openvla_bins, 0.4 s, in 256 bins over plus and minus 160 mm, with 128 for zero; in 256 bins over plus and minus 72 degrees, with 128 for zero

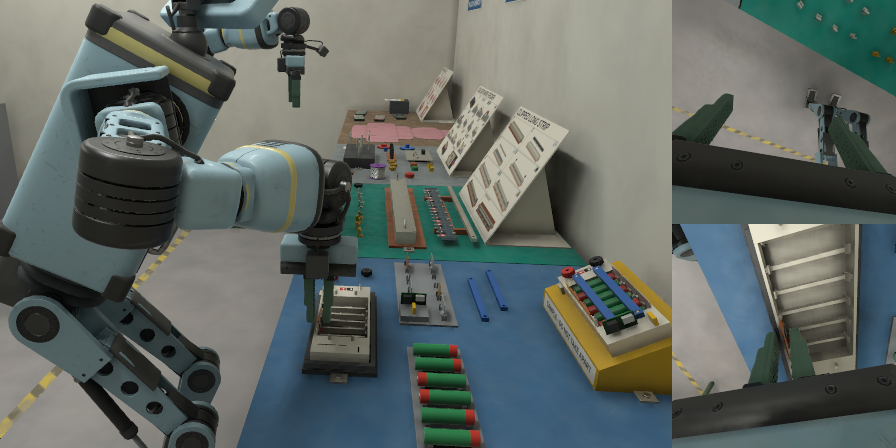R -26 138 876, -2 95 31, 100 4 -5, 14. L -116 -343 1577, -2 95 32, 16 32 -93, 110. Base. Camera 1257, 2 -95 -32

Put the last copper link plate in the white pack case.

147 100 149 128 128 128 32 128 128 128 128 128 128 255 128 128 128
